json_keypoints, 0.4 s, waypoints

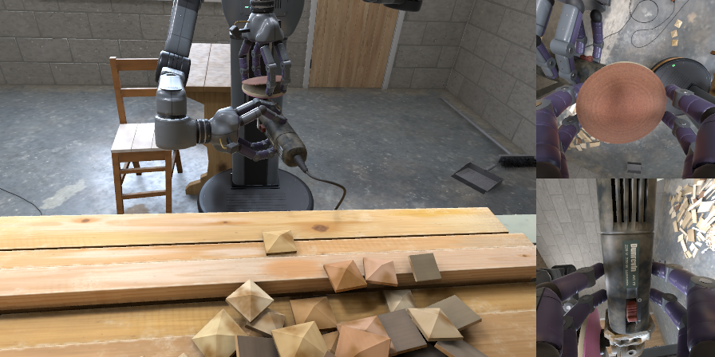R 639 3 969, -26 96 -11, 0 -11 -99, 58, tips 22 -36 175, 22 41 175, -22 42 175, -22 -37 175. L 519 -23 1053, 6 5 -100, -88 -48 -8, 106, tips 22 65 176, 22 -60 176, -22 -62 176, -22 66 176. Camera 1504 -103 1420, -82 9 -57, 8 100 4
{"right": {"points": [670.4, -112.0, 982.4, 638.9, 7.5, 1008.3, 639.2, -1.2, 930.4], "thumb": [22.2, -36.1, 174.6], "index": [22.1, 41.4, 175.2], "middle": [-22.1, 42.0, 175.4], "ring": [-22.1, -36.5, 175.1]}, "left": {"points": [511.7, -28.5, 1172.3, 463.8, -52.5, 1047.8, 573.9, 7.3, 1057.4], "thumb": [22.4, 64.7, 175.9], "index": [22.1, -60.2, 176.0], "middle": [-22.1, -61.7, 175.8], "ring": [-22.1, 65.6, 175.6]}}

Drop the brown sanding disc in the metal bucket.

{"right": {"points": [669.6, -112.3, 986.4, 637.8, 6.1, 1005.7, 638.3, -0.5, 942.7], "thumb": [22.1, -13.8, 167.1], "index": [22.1, 1.4, 162.2], "middle": [-22.1, 0.9, 162.2], "ring": [-22.1, -1.1, 162.4]}, "left": {"points": [518.3, -23.3, 1169.2, 453.0, -57.4, 1048.9, 583.4, 13.5, 1049.5], "thumb": [22.4, 73.4, 176.0], "index": [22.1, -73.8, 176.0], "middle": [-22.1, -72.2, 175.8], "ring": [-22.1, 74.0, 175.7]}}
